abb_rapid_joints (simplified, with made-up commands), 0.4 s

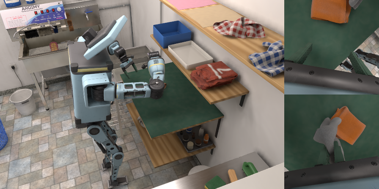R joints 92 15 -79 94 79 -95 79, 450 -8 1054, 8 6 -99, 3 100 6, 13. L joints 70 77 -78 144 62 -55 21, 321 211 997, 34 -41 -85, -77 -64 0, 101. Torso joints 509. Base. Camera -31 -1358 2092, 20 75 -64, 95 -30 -5
T_ROB_R: MoveAbsJ [92.3,15.1,-79.1,94.0,79.4,-95.2,79.2], v10, fine, tool0;
T_ROB_R: g_MoveTo 12.8;
T_ROB_L: MoveAbsJ [70.0,76.6,-77.7,144.3,61.6,-55.1,21.1], v10, fine, tool0;
T_ROB_L: g_MoveTo 100.9;
Set_torso [508.9];
Set_base [0.0,0.0,0.0];

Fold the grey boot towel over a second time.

T_ROB_R: MoveAbsJ [93.6,12.8,-79.3,91.7,80.9,-96.0,87.9], v40, fine, tool0;
T_ROB_R: g_MoveTo 9.4;
Set_base [0.2,-0.1,0.0];
